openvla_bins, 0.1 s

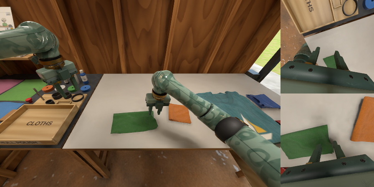R 78 104 546, -7 76 64, 99 -1 12, 39. L -314 -11 445, 0 76 65, 51 -56 66, 48. Base. Head 0 40. Camera 1312, 0 -76 -65

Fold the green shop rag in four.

139 122 126 128 130 129 106 135 134 131 128 138 135 111 128 128 128 128 128
